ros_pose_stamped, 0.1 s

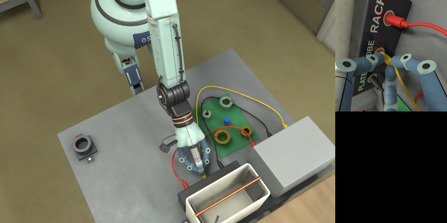R 629 -136 52, 74 -8 -67, -64 21 -73, 10, tips 0 -21 147, 9 3 144, -8 4 144. Base. Camera 901 -347 1028, -44 20 -87, 49 87 -5
pose: {position: {x: 0.6286, y: -0.1357, z: 0.0516}, orientation: {x: -0.560, y: 0.723, z: -0.283, w: 0.291}}
gripper: {position: 0.0105}
thumb: {thumb_x: 0.0000, thumb_y: -0.0206, thumb_z: 0.1467}
index: {index_x: 0.0090, index_y: 0.0034, index_z: 0.1443}
middle: {middle_x: -0.0084, middle_y: 0.0044, middle_z: 0.1443}
base: {forward: 0.0000, left: 0.0000, turn_left: 0.000}

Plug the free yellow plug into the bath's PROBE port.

pose: {position: {x: 0.6404, y: -0.1365, z: 0.0533}, orientation: {x: -0.559, y: 0.722, z: -0.284, w: 0.292}}
gripper: {position: 0.0000}
thumb: {thumb_x: 0.0000, thumb_y: -0.0208, thumb_z: 0.1467}
index: {index_x: 0.0001, index_y: 0.0017, index_z: 0.1402}
middle: {middle_x: -0.0001, middle_y: 0.0001, middle_z: 0.1397}
base: {forward: 0.0002, left: 0.0000, turn_left: 0.000}
